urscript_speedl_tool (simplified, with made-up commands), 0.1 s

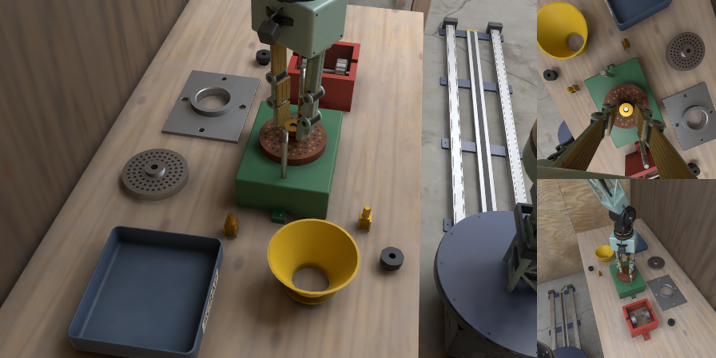R 47 610 738, 0 100 0, -73 0 69, 40. Camera 1555, 1 72 70, 100 -1 0

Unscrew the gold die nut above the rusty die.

speedl(in_tool([0.002, 0.001, 0.003, 0.01, 0.00, 1.43]), a=5)
rq_move(254)
